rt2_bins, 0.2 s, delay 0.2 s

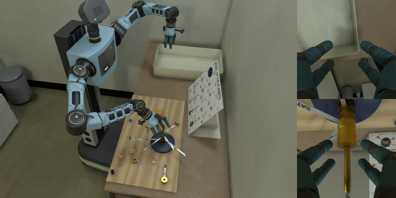R 546 -231 125, 66 9 -74, -13 99 0, 43, tips 19 -30 131, 19 30 131, -19 29 131, -19 -29 131. L 387 371 272, 0 0 -100, 0 -100 0, 43, tips 19 30 131, 19 -29 131, -19 -29 131, -19 29 131. Base. Camera 738 -1008 1175, -24 66 -71, 94 34 0

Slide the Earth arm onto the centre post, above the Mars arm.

0 110 112 138 130 126 119 155 128 128 128 128 128 128 128 128 128 128 128 128 128 128 128 128 128 128 157 128 128 128 128 128 128 128 128 128 128 128 128 128 128 128
